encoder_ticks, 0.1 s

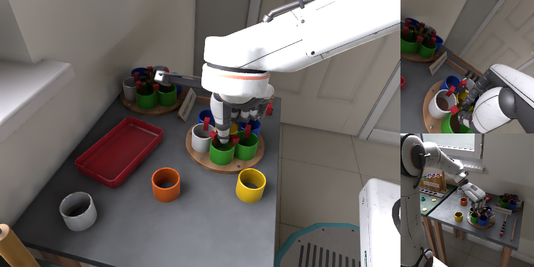R joints -18 9 112 -67 90 93, 537 1 67, 0 -6 -100, 9 -99 6, 0, tips 22 51 176, 23 81 178, 9 63 93, -14 58 82, -30 58 74. Torso joints 309. Base. Camera 432 476 493, 25 -70 -67, -93 -37 5
1839,2147,3317,1281,3071,3105,0,22,51,176,23,81,178,9,63,93,-14,58,82,-30,58,74,309,0,0,2048

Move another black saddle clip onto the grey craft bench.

1839,2144,3316,1281,3075,3101,0,24,72,169,26,61,170,9,63,90,-14,59,80,-30,59,73,309,0,0,2048
